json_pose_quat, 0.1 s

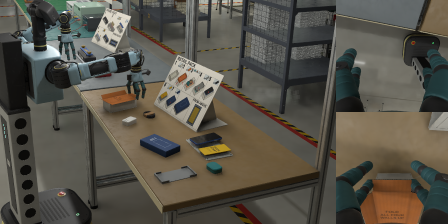R 543 -66 54, 0 0 -100, 3 -100 0, 61, tips 18 -39 131, 19 39 131, -19 40 131, -19 -41 131. L 330 387 198, 0 0 -100, 0 -100 0, 112, tips 19 66 131, 19 -66 131, -19 -66 131, -19 66 131. Base. Camera -647 -2248 962, 50 78 -38, 84 -54 1
{"right": {"position": [0.543, -0.066, 0.054], "rotation": [0.002, 1.000, 0.015, 0.002], "gripper": 0.061, "thumb": [0.018, -0.039, 0.131], "index": [0.019, 0.039, 0.131], "middle": [-0.019, 0.040, 0.131], "ring": [-0.019, -0.041, 0.131]}, "left": {"position": [0.330, 0.387, 0.198], "rotation": [0.001, 1.000, 0.000, -0.001], "gripper": 0.112, "thumb": [0.019, 0.066, 0.131], "index": [0.019, -0.066, 0.131], "middle": [-0.019, -0.066, 0.131], "ring": [-0.019, 0.066, 0.131]}, "base": [0.000, 0.000, 0.000]}

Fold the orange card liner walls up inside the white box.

{"right": {"gripper": 0.077, "thumb": [0.018, -0.046, 0.131], "index": [0.019, 0.046, 0.131], "middle": [-0.019, 0.041, 0.131], "ring": [-0.019, -0.041, 0.132]}, "left": {"rotation": [0.000, 1.000, 0.000, -0.001]}}
